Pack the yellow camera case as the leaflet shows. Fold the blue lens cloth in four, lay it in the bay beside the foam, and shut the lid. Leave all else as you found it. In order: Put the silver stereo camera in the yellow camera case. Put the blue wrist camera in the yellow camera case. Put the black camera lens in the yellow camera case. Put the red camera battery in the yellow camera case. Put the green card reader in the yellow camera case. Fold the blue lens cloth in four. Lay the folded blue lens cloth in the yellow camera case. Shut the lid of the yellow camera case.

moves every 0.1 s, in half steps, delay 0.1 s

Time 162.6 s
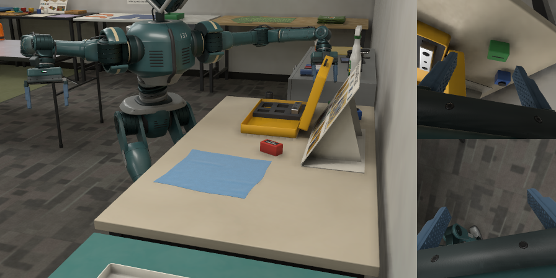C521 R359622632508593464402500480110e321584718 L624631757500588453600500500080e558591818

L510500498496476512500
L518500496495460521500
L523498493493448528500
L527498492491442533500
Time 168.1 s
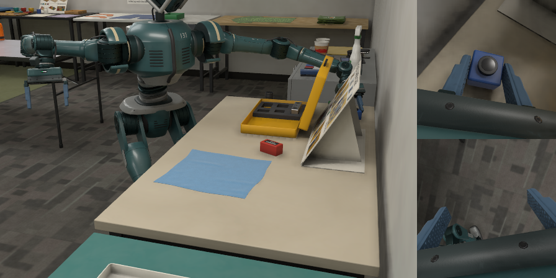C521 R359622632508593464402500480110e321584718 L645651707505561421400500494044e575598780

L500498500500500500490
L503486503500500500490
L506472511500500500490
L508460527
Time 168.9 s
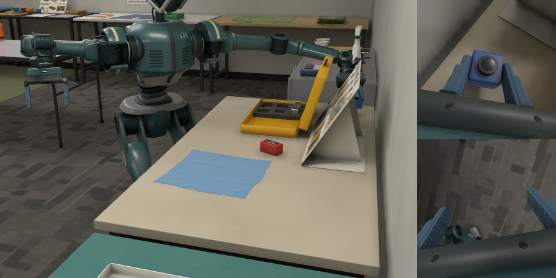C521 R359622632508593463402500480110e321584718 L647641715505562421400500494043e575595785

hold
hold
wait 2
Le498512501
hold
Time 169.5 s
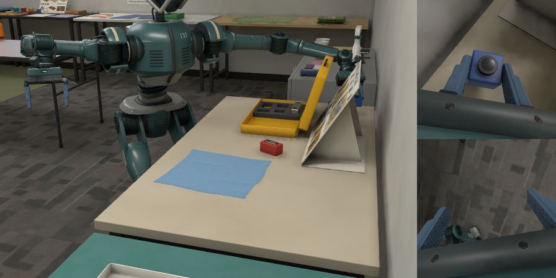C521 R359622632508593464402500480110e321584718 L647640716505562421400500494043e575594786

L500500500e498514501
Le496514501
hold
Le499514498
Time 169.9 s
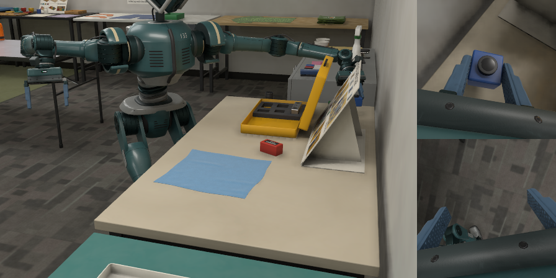C521 R359622632508593464402500480110e321584718 L647640716505562421400500494043e574597786

hold
Le497518499
Le496520500
L499500498e497520497
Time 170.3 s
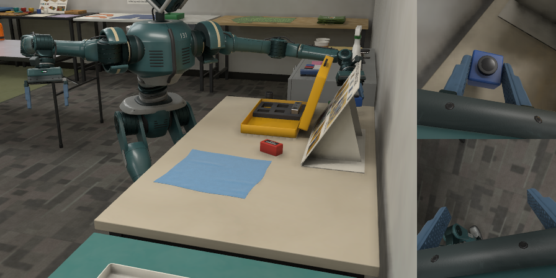C521 R359622632508593464402500480110e321584718 L647640716505562421400500494043e574600786

Le498520494
Le498518494
Le497522493
Le496524491
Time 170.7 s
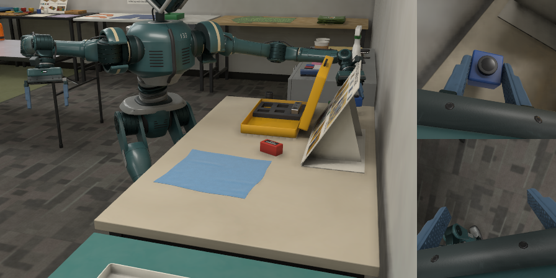C521 R359623632508593464402500480110e321584718 L647640716505562421400500494043e573605785

Le496524489
L499498503e496522491
L499492515496500500500
L499484530491500499500
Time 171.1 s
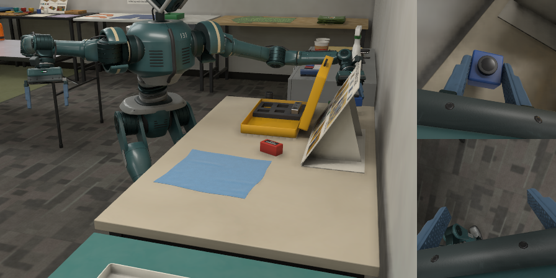C521 R359623632508593464402500480110e321584718 L647640717505561421400500493043e572610784

L498472558487500499500
L495462579480500499500
L495456589478500500500
L493454595477500500500
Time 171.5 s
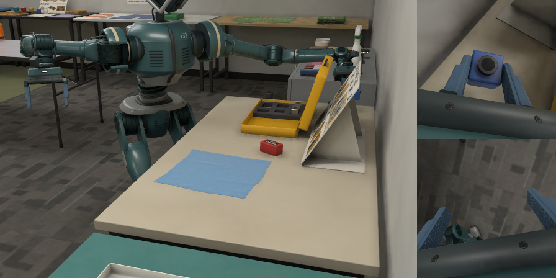C521 R359622632508593464402500480110e321584718 L646634728506553416400500493043e570608792

L490452598476500498500
L483456596478502498500
L463466582483506500500
L444474568487508500500
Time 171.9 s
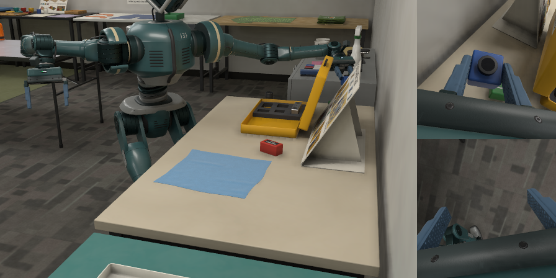C521 R359622632508593463402500480110e321584718 L644624749507538408400500493043e566609802

L421488547496512501500e448542549
L399502521505514502500e437550554
L387512495511516502500
L387522478517518500500
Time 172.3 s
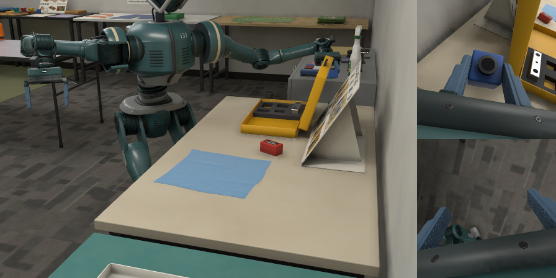C521 R359622632508593463402500480110e321584718 L628621760500536407400500500043e555618812

L391528466519518499500
L392530462519518499500
L394528461519518499500e452520525
L394528461521516499500
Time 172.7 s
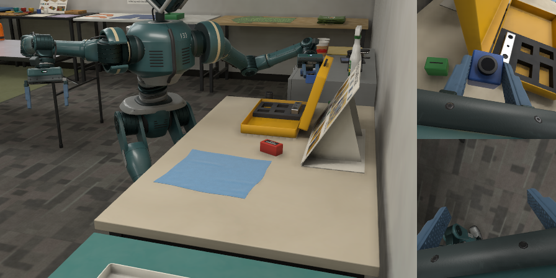C521 R359622632507593463402500480110e321584718 L605626754490548413401501512043e543627819

L397524459519518499500
L404520459515520499500
L429520469510516498500
L459524481504510500500
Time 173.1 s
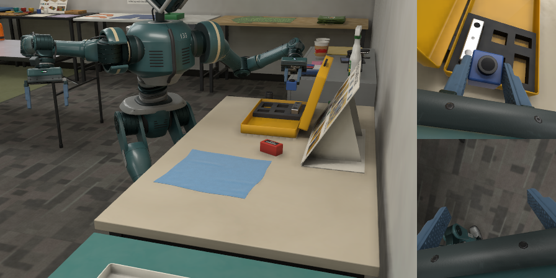C521 R359622632507593464402500480110e321584718 L583631746480560423403500525043e535629823

L483520489499506503500
L494508496498504501500
L499500498
hold
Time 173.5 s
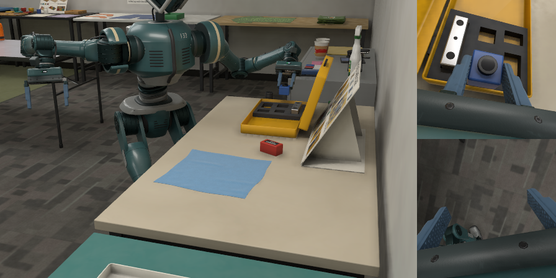C521 R359622632508593464402500480110e321584718 L578634743476561425405500530043e533630823

hold
L497504493501500497500
L494508483502500495500
L489516472505500492500
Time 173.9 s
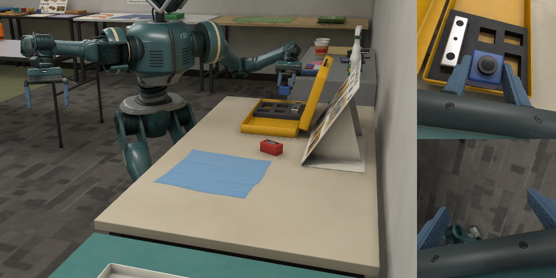C521 R359622632508593463402500480110e321584718 L578635743477562425405501530043e533630823

L489526464506500487500
L491534469505500490500
L494536485502500495500
L498532494
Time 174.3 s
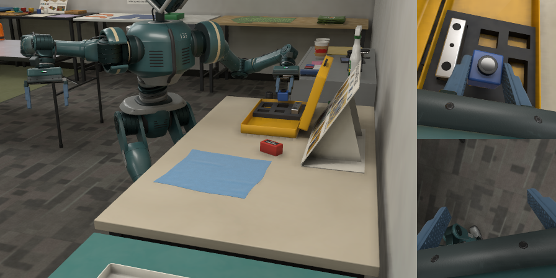C521 R359623632508593464402500480110e321584718 L575640736481566428405506530043e533631822

L499522498
L496512500
L492506496
L492506496
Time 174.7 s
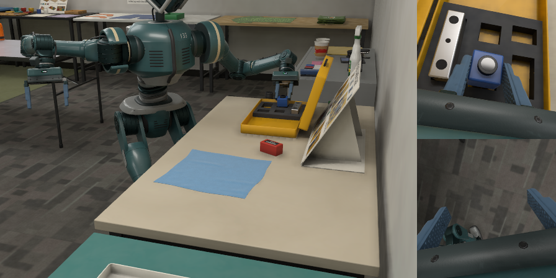C521 R359622632508593464402500480110e321584718 L575645735482567428405507531043e532632822

L497510499
L501514502496500508500
L505516502493500515500
L505516502492502514500
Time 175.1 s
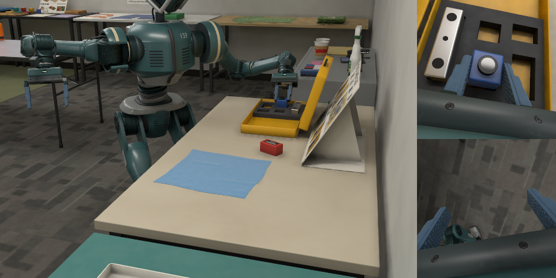C521 R359622632508593464402500480110e321584718 L574647735481566427405506530043e530633822

L503514503496500508500
L501508502
hold
L500500500500500500500
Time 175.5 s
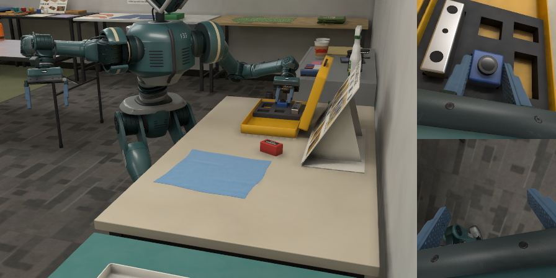C521 R359622632508593464402500480110e321584718 L575650735476562425405500530043e530634821

hold
L500500500498500501514
L500500500500500500509
hold
hold
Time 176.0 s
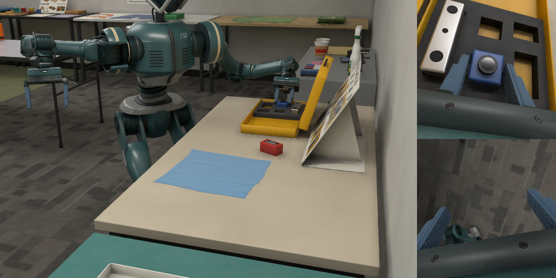C521 R359622632508593464402500480110e321584718 L575650735477561425405500530052e530634821

hold
L500490500
L500474500
L500452504
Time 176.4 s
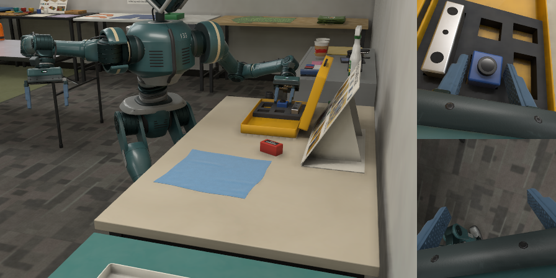C521 R359622632508593464402500480110e321584718 L575648735476562425405500530052e531634821

L500434511500500500510
L493448539506496500500
L485482574512490498500
L476500596514488497500
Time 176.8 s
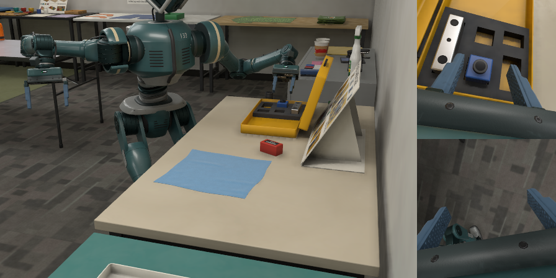C521 R359623632508593464402500480110e321584718 L574638742479564426404500528062e532631823

L471500600514488497500e426488536
L469496595516490496500e431482532
L466492587516492498500
L473502566513494500500
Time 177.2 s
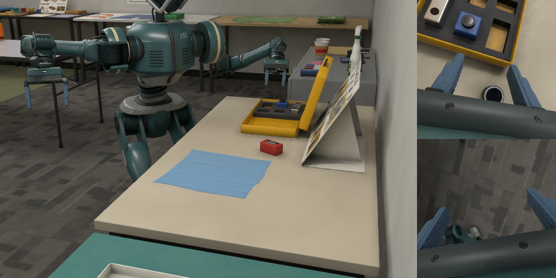C521 R359622632508593463402500480110e321584718 L568637763487573432402500519062e516629830

L483514540508496499500
L493514520
hold
L500502500
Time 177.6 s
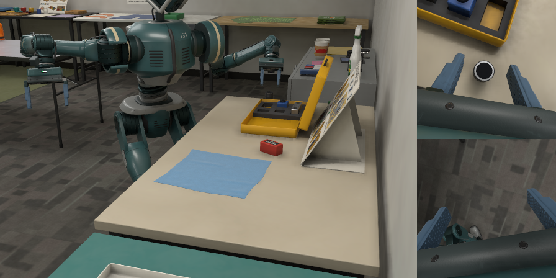C521 R359622632508593464402500480110e321584718 L565639771489576436401500516062e508628832

hold
hold
L500510500502500499500
L497526499
L497540499
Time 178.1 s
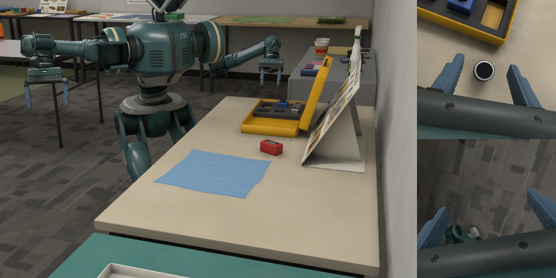C521 R359622632508593464402500480110e321584718 L565641770489577437401500516062e507629832

L497548499
L498548501
L498540501
L500524500502500499500
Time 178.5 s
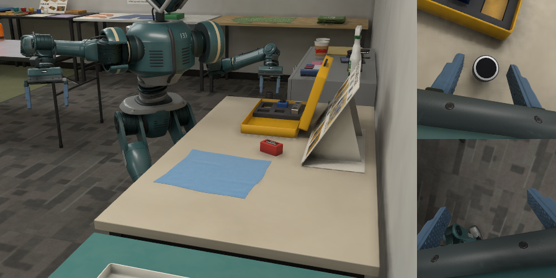C521 R359622632508593464402500480110e321584718 L564649770489576436401500516062e504631831

hold
hold
L500500500500500500460
L500500500500500500460
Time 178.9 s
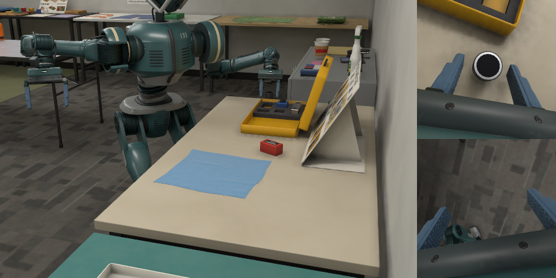C521 R359622632508593464402500480110e321584718 L564653770490577437401500516062e503632830

L500500500500500500460
L500500500500500500460
L500500500500500500460
L500500500500500500490
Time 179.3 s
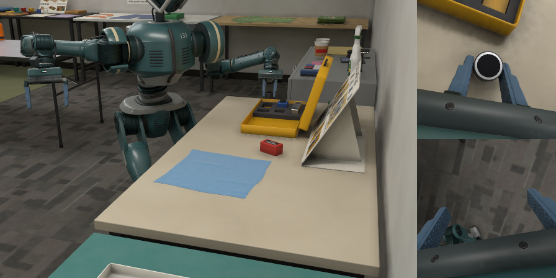C521 R359622632508593464402500480110e321584718 L564653770490577437401500516036e503632830

L500500500500500500490
L500492500500500500490
L500480500
L500462500
L500450500
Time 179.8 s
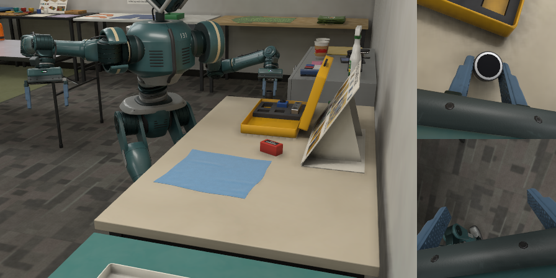C521 R359622632508593464402500480110e321584718 L564651770490577437401500516036e504631831

L500452500
L500464500
L500478500
hold
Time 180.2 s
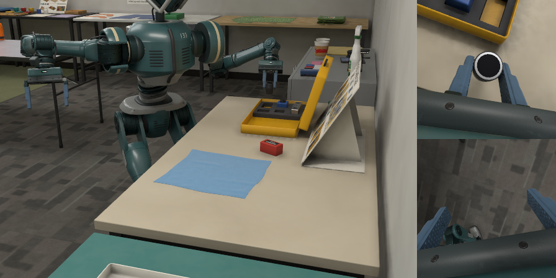C521 R359622632508593464402500480110e321584718 L564641770490577437401500516036e507628832

hold
L504494488
L508486471498502501500
L515476448498506501500
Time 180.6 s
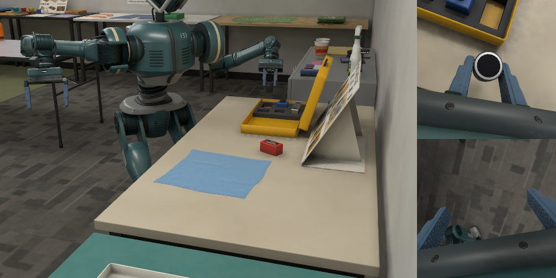C521 R359622632508593463402500480110e321584718 L565639768489577437401500516036e510628832

L518468429500508500500
L522466415500508500500
L521470407498508501500
L517480402498508501500e590492462
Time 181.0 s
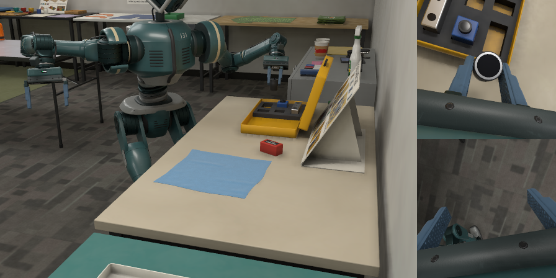C521 R359622632508593464402500480110e321584718 L568633755486577438402500522036e523625831

L512490401499508498500e583500454
L509502405499506498500
L507512416498506501500
L504520443498504501500
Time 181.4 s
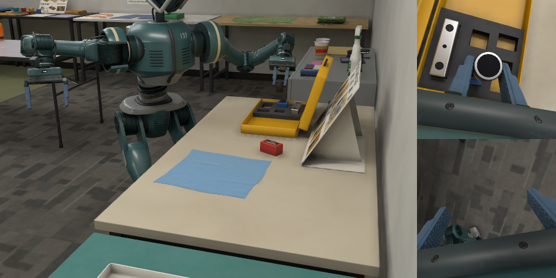C521 R359622632507593464402500480110e321584718 L571631734482577439404500528036e542622822

L503522467
L501516487
hold
hold
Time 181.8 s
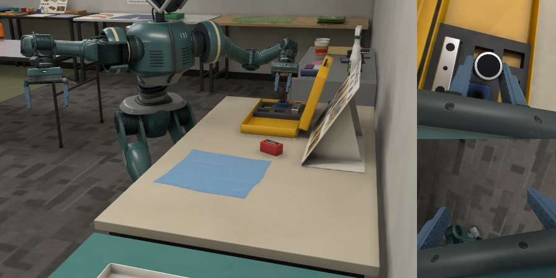C521 R359622632508593464402500480110e321584718 L572635725481576438404500530036e547620819

hold
L498504490502500495500
L494510479505500492500
L491520465506500487500
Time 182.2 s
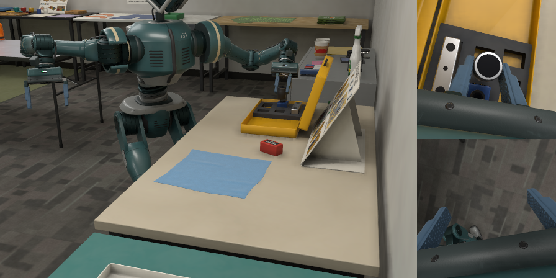C521 R359622632508593463402500480110e321584718 L572636724482577439404501529036e547619819

L490530461507500485500
L492534473507500489500
L495536487
L499528496499500498500
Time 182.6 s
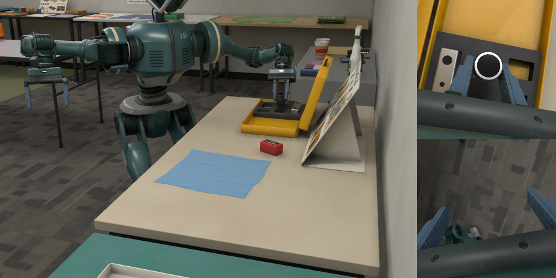C521 R359623632508593464402500480110e321584718 L570641717489581443405508530036e552616817

L500520500
L496510500
L492506496
L495506498501500502500
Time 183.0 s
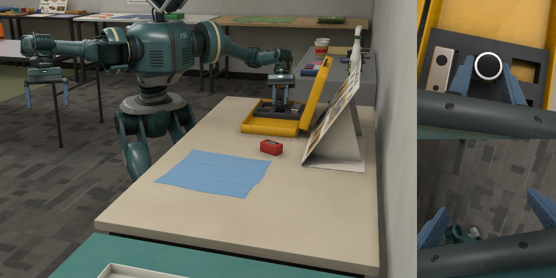C521 R359622632508593464402500480110e321584718 L569646716490581443405509530036e551616817

L500510500500500504500
L505512502493500511500
L508514504490500514500
L505514502492500514500
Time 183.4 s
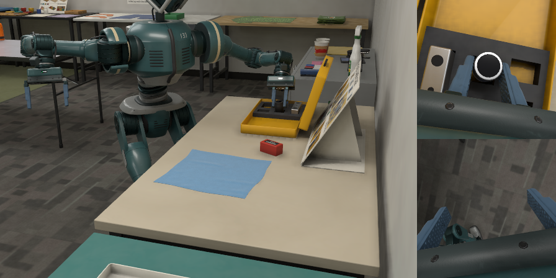C521 R359623632508593464402500480110e321584718 L569648716486580441405505530036e550617817

L503512501495500508500e496502501
hold
L501502502
hold
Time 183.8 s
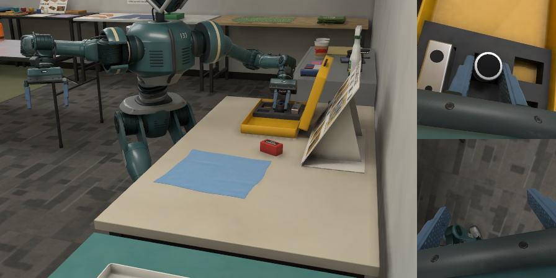C521 R359622632508593464402500480110e321584718 L570651716481576438404500530036e549619818

hold
L500502500503500501514
L500502500503500501509
L500500500500500500500
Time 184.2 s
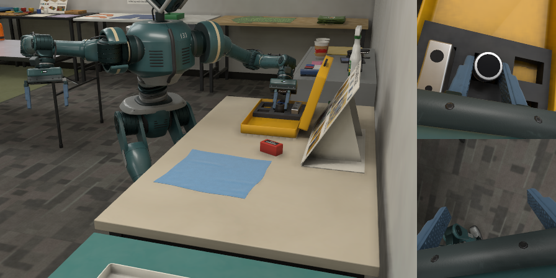C521 R359623632508593464402500480110e321584718 L570651716481576438404500530038e549619818

hold
hold
hold
L500494500
L501480502
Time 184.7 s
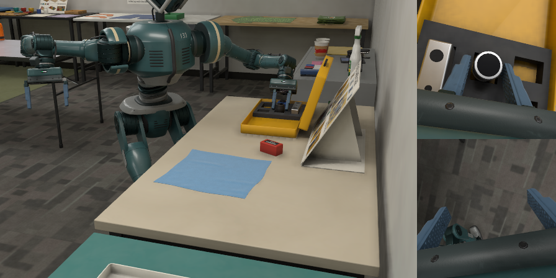C521 R359622632508593464402500480110e321584718 L570651716481576438404500530045e549619818

L501458508500500500527
L500436517
L502426529
L505428541
